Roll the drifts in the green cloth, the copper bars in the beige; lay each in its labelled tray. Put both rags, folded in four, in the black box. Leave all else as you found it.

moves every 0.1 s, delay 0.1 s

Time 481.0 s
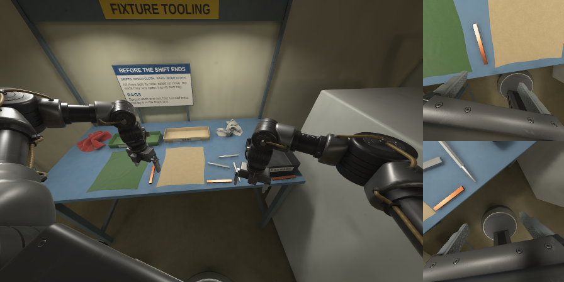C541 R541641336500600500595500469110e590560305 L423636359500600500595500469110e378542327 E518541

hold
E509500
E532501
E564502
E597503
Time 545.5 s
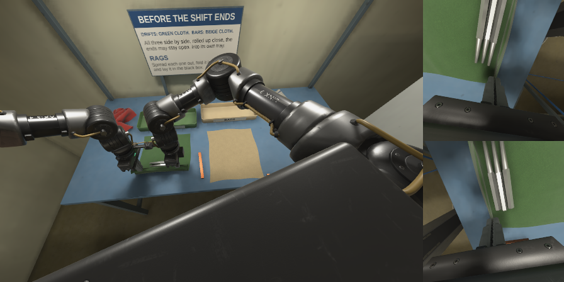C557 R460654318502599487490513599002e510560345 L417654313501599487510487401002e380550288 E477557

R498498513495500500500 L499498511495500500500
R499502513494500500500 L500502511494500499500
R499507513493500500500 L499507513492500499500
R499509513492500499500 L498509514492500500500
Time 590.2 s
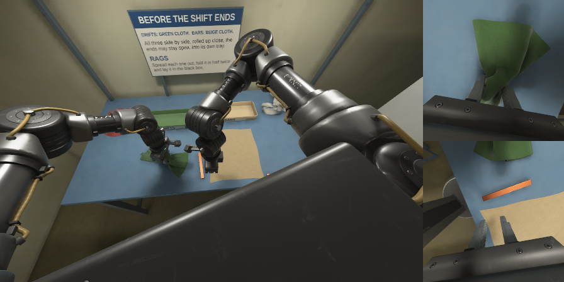C557 R500647310500600500495500600030e531551355 L442666329500600500491500400035e399565298 E477557

R506501500500497500500 L500500483500483500497
R506500500500498500500 L499500482500483500500
R505500500500498500500 L499500483500484500500
R503500500 L500501490500490500500
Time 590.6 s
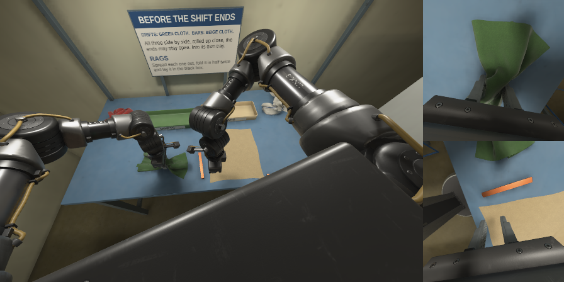C557 R502647311500600500491500600030e533551356 L441666321500600500516500401035e394568295 E477557

L500502496
hold
hold
hold
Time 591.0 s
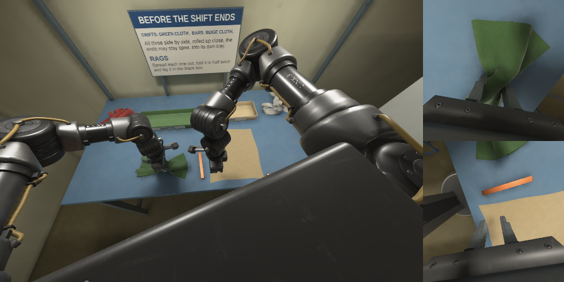C557 R503647311500600500490500600030e533551356 L441666320500600500522500402035e394569295 E477557

hold
hold
R496501500 L500501500500500500494
R491501499 L500501500500500500525
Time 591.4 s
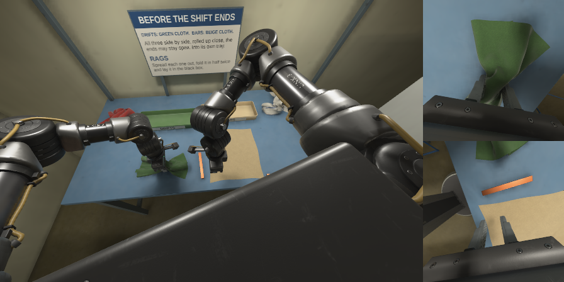C557 R503647311500600500490500600030e533551356 L441666320500600500522500402035e394569295 E477557

R488500498
R487500499 L500500500
R485502500 L500494500
R482504500 L499487500
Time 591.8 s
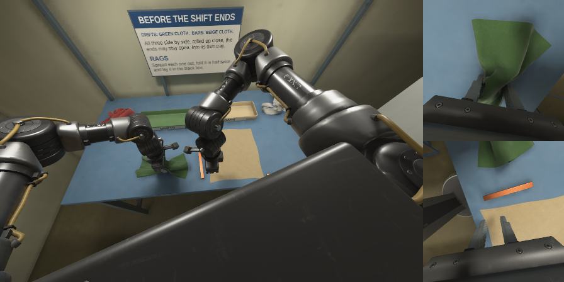C557 R498647310500600500490500600030e529552354 L441666320500600500522500402057e394568295 E477557

R481504499 L499483500
R480504499 L499483500
R480504500e484499494 L498483499e497485501
R480505500 L496485499500500500493
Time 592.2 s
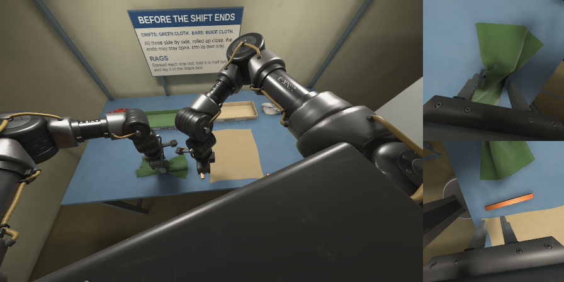C557 R489648310500600500490500600030e522553352 L441659320500600500522500402060e392563295 E477557

R478506501 L487491498500502500500
R475508500 L476498495500503500485
R473509500 L470502494500504500500
R472509500 L469502494500504500493
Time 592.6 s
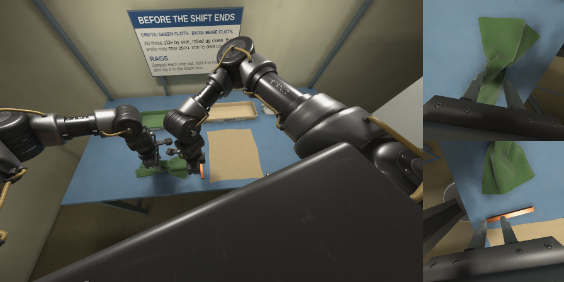C557 R479651310500600500491500600030e515555349 L434656318500600500519500402045e385560291 E477557

R473509500 L470502494500504500500
R474509500 L470501494500504500492
R475509500 L470502494500504500500
R476508500 L472502495500504500500e482495485
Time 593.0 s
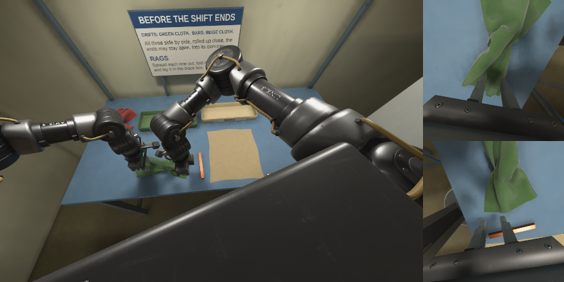C557 R468655310500600500490500600030e508558344 L421656316500600500513500401030e376559284 E477557

R484505500 L482501496e490494492
L494500498500501500500e496497497
L501500500
R502500501
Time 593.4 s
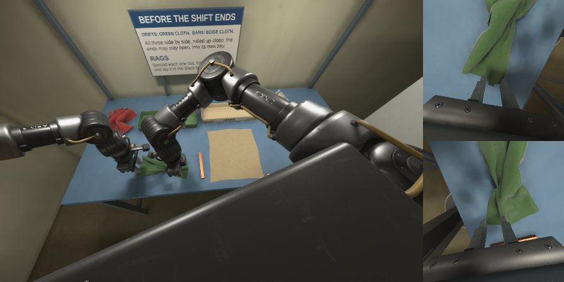C557 R463656310501600500490500600030e506559343 L415656315500600500510500400030e373558282 E477557

hold
hold
L499501500
L499501500
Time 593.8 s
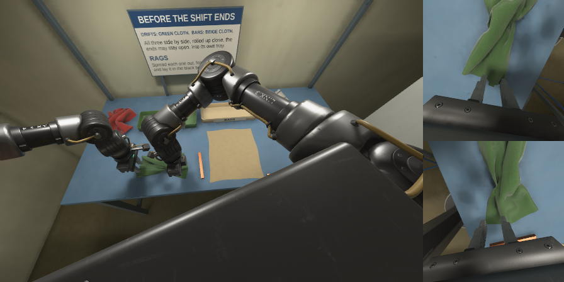C557 R463656311500600500490500600030e505559343 L415656315500600500510500400030e373558282 E477557

hold
hold
R501505499 L490494502
R502510499 L480487504
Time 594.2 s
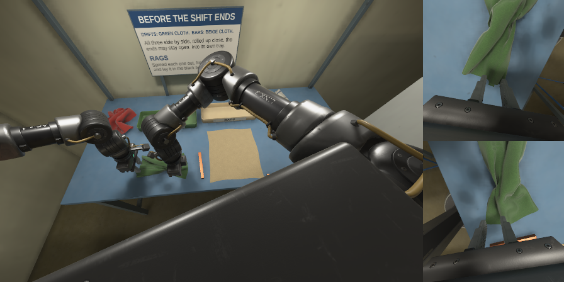C557 R463656310500600500490500600030e505559343 L414656315500600500510500400030e372557281 E477557

R502512498 L475484506
R502511498500500500497 L476485505
R502511498 L477485506
R503511499 L478486505
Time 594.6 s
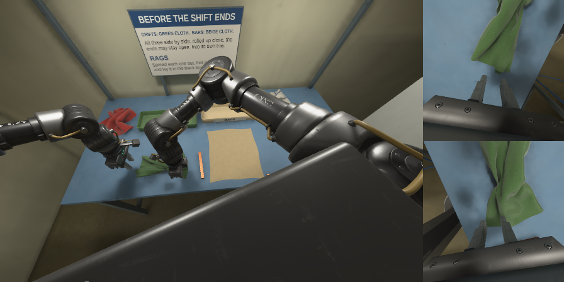C557 R464661310500600500490500600030e506563342 L404649317500600500510500400030e367552277 E477557

R502509499e498503498 L486491503
R501506500
R500505500
R500505500
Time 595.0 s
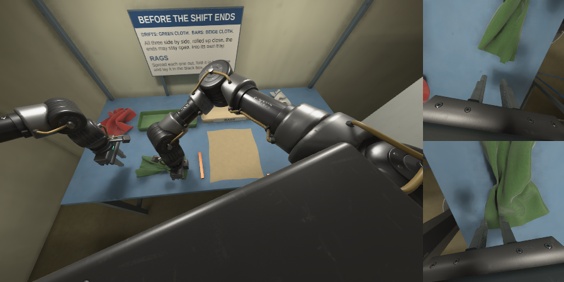C557 R464665310500600500490500600027e505565342 L399646318500600500510500400030e366550275 E477557

R500505500
R500505500
hold
R501503500500500500496
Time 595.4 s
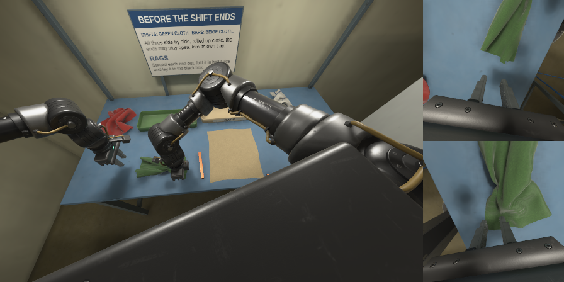C557 R464666310500600500491500600027e505565342 L399646318500600500510500400030e366550275 E477557

hold
R500503501500500500495
hold
R500503500500499499496
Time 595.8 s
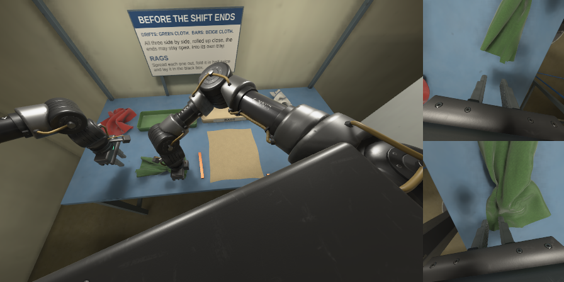C557 R464666310500600500491500600022e505565342 L399646318500600500510500400030e366550275 E477557

R500503501
R500503501499500500500
R500503501499501500495
R501503501
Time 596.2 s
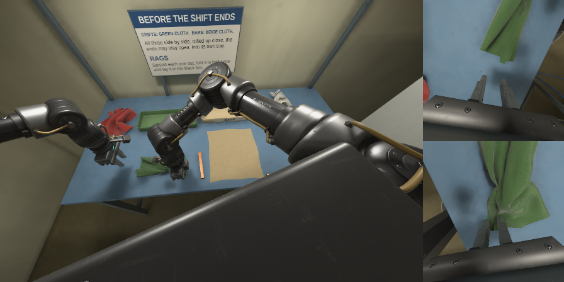C557 R464666310500600500490500600013e505565342 L399646318500600500510500400030e366550276 E477557

R501503500500500500500
hold
hold
R501503501500500500496
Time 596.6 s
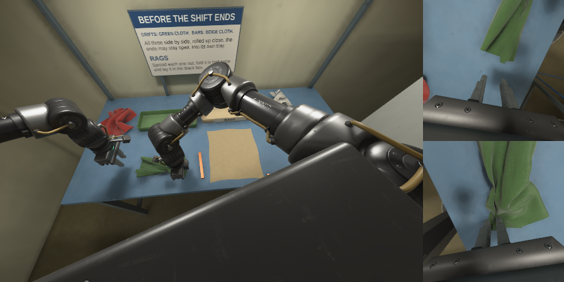C557 R464666310500600501490499600013e505565342 L399646318500600500510500400030e366550276 E477557

hold
hold
hold
R501503501499500499497
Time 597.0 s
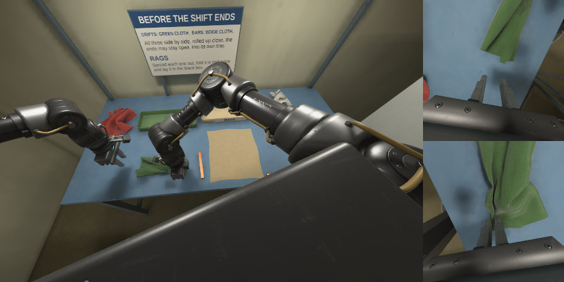C557 R464666311500600501490499600008e505565342 L399646318500600500510500400030e366550276 E477557

R501503502
R500503501500500500505
hold
R501503501500500500495
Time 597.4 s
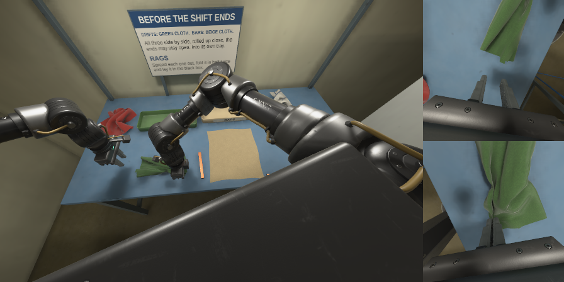C557 R464666311500600500490500599004e505565342 L399646318500600500510500400030e366550276 E477557

hold
R500503502
hold
hold
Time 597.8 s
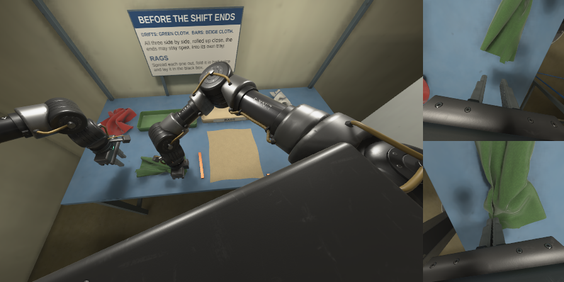C557 R464666311500600500490500599002e506565342 L399646318500600500510500400030e366550276 E477557

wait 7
L500501501
hold
hold
hold
R501496501
R501488502
R500483502
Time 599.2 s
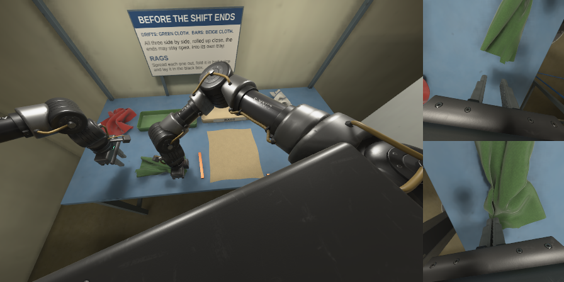C557 R464665311500600500490500599002e506564342 L399646318500600500510500400030e366550276 E477557

R500482502
R499481505
R499479509 L501500500
R499479511
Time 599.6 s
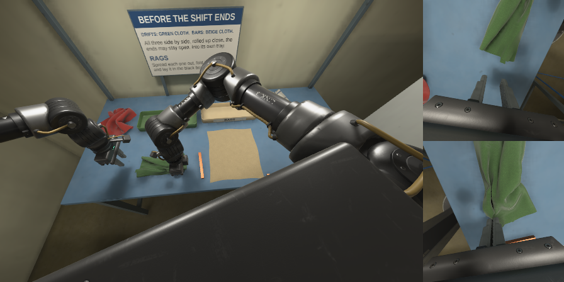C557 R464656313500600500490500599002e507557344 L399646318500600500510500400030e366550276 E477557

R499479512
R499480512e505481504
R499480512e504481504 L500500500
R498483516e506485505
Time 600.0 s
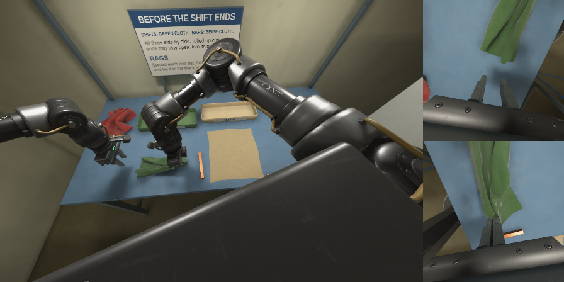C557 R463647318500600500490500599002e510549346 L399646318500600500510500400030e366549275 E477557

R498486521e508487505
R498490523e508489505
R498489524
R498489524
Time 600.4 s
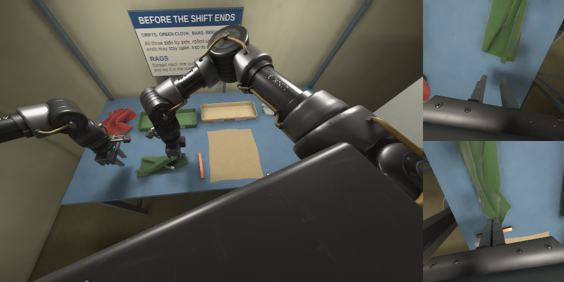C557 R462642327500600500490500599002e513545348 L399647318500600500510500400030e366550276 E477557

R497490523
R497496524
R498503526
R498506528
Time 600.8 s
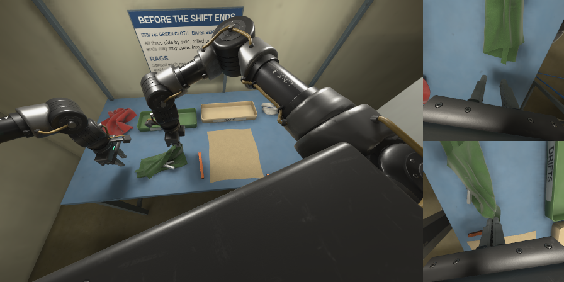C557 R461638337500600500490500599002e515543349 L399646319500600500510500400030e366550276 E477557

R498507528
R497506527
R497507526
R498511523
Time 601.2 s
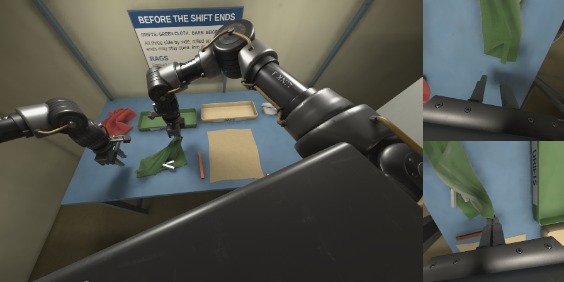C557 R460641349500600500490500599002e515545349 L399646318500600500510500400030e366550276 E477557

R498516521
R498518520
R498518520
R499518519
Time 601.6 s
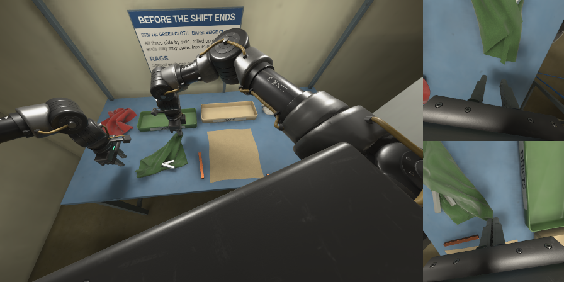C557 R459648358500600500490500599002e512551347 L399646318500600500510500400030e366550276 E477557

R499516518
R499510511
hold
hold
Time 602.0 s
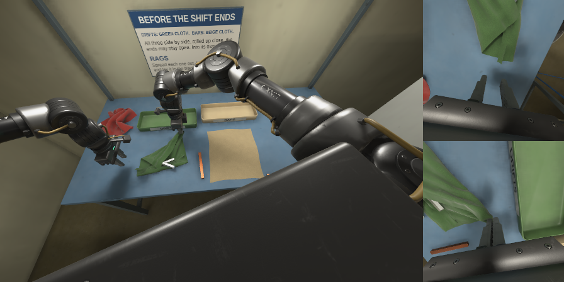C557 R459653364500600500490500599002e510555346 L399647318500600500510500400030e366550276 E477557

hold
hold
hold
R502502502 L508501504500492500504
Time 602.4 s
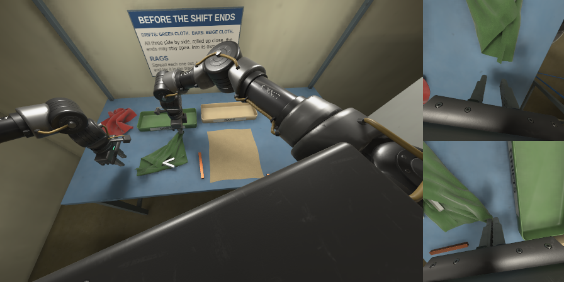C557 R459653364500600500490500599002e510555346 L399646318500600500510500400030e366550276 E477557

R503504503 L517501507500485500508
R504505503e501499500 L521502509500482500500
R504504503 L522502509500481500510
R504503503 L521501509500481500500
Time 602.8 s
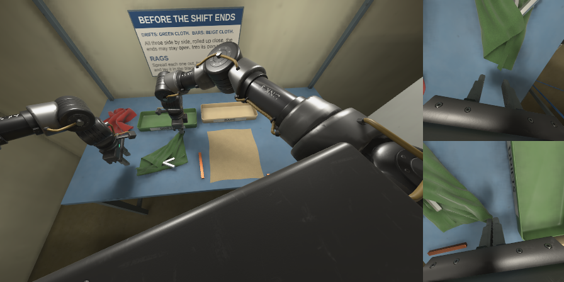C557 R460654365500600500490500599002e510555346 L406647321500600500530500405042e371552281 E477557

R504504502 L520501509500481500504
R503504502 L520502509500481500500
R503504503 L520502509500481500504e516501514
R504504503 L521501509500482500500e516497513
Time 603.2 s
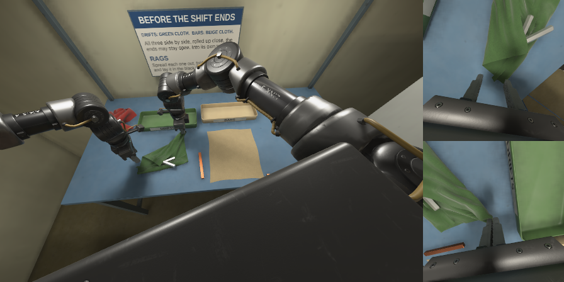C557 R461656366500600500490500599002e511556347 L415648325500600500556500417050e377554286 E477557

R504504503 L521501509500482500500e517495513
R503503503 L519503508500482500500e516500512
R501503503 L518504508500482500500e515504510
R501503502 L517505508500483500500
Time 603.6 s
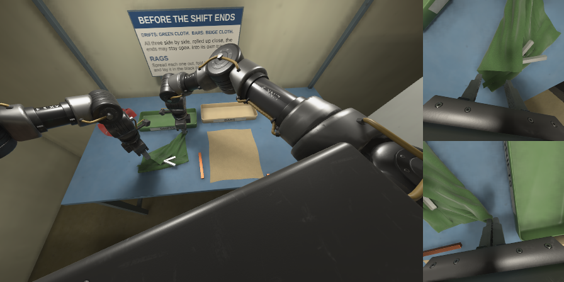C557 R462657367500600500490500600002e512557347 L423648329500600500576500435050e384554291 E477557

R500503502 L517505509500483500500
R501503502 L518505508500482500500
R501503502 L518505508500482500500
R502503503 L518504509500483500500e517502509
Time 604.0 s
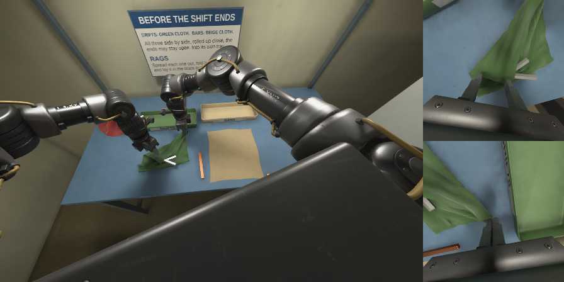C557 R463658368500600500490500599002e512558347 L430650333500600500590500457050e391558295 E477557

R502503503 L516504507500484500500e517497510
L510503505501489500500e510495506
Le503499502
hold
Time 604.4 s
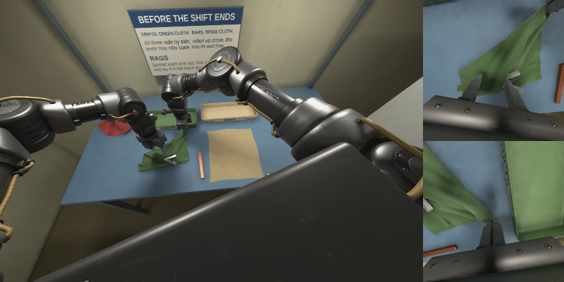C557 R463659369500600500490500599002e512558347 L436651335500600500597500476050e395557298 E477557

L500501499
hold
hold
R501501500
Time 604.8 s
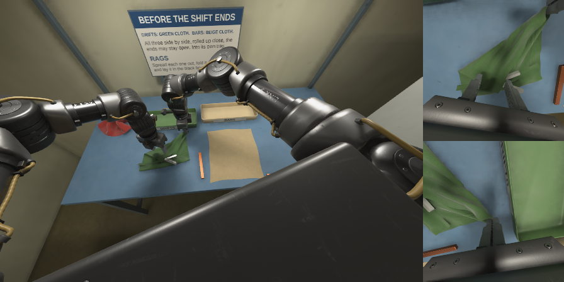C557 R463659369500600500490500599002e512558347 L436652335500600500597500475050e396557298 E477557

L501500500
hold
hold
L500500500
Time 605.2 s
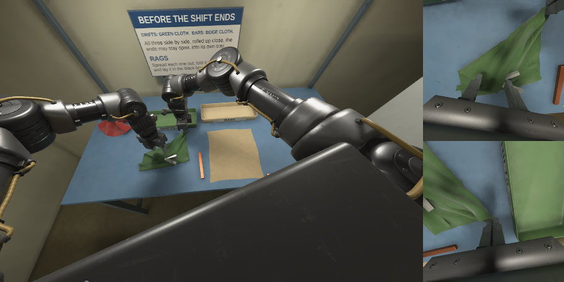C557 R463659369500600500490500599002e512558347 L436652335500600500597500475050e396557298 E477557

hold
L501501496500501500497
L502504488500503500500
L503506482500505500496
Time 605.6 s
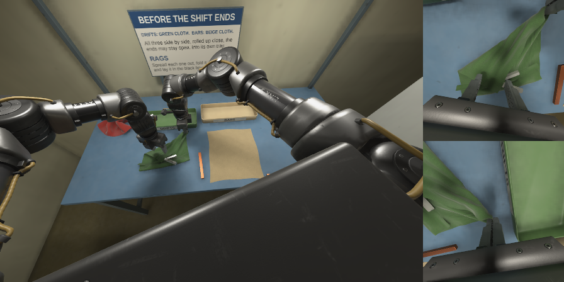C557 R463659369500600500490500599002e512558347 L436652334500600500597500474047e395558297 E477557

L504506481500505500500
L505506481499505500497
L504506481499505500500
L503508485500503500500
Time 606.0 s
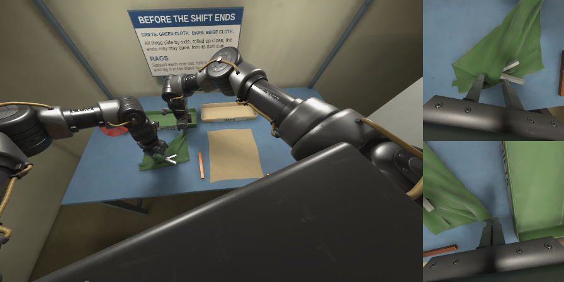C557 R463659369500600500490500599002e512558347 L438654326500600500594500467040e392560296 E477557

L501509492
L500510498
L500510500
L501511500
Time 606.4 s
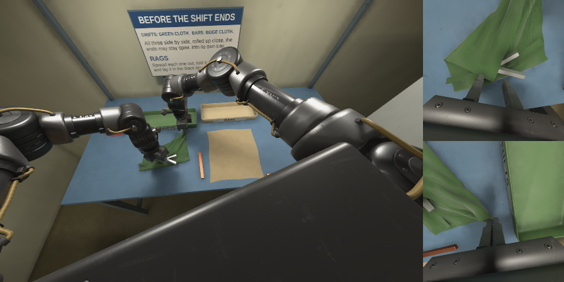C557 R463659369500600500490500599002e512558347 L438658323500600500594500465040e392563295 E477557

L500511500
L500508500
L500504500
hold
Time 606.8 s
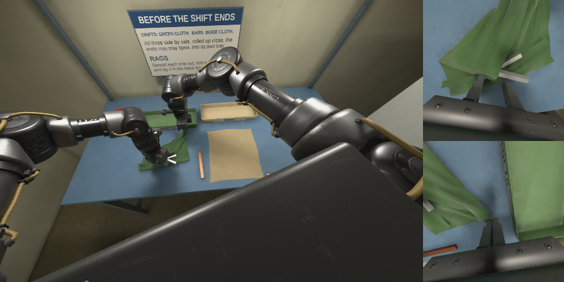C557 R463659369500600500490500599002e512558347 L438662323500600500594500465040e393565295 E477557

hold
L500500500500500500492
hold
hold
hold
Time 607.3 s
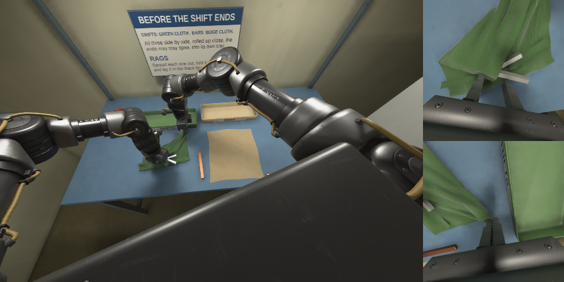C557 R463659369500600500490500599002e512558347 L438662323500600500594500465032e393565295 E477557

L500500500500500500492
hold
hold
hold
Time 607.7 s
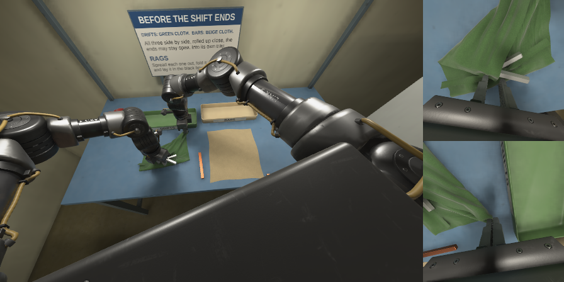C557 R463659369500600500490500599002e512558347 L438662323500600500594500465024e392565295 E477557

L501501500500500500492
hold
hold
hold
L500500500500500500493
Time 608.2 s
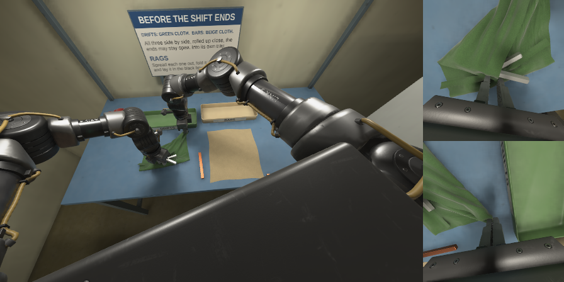C557 R463659369500600500490500599002e512558347 L439662323500600500594500465016e393565295 E477557

hold
L500500500500500500497
hold
L500501500500500500507
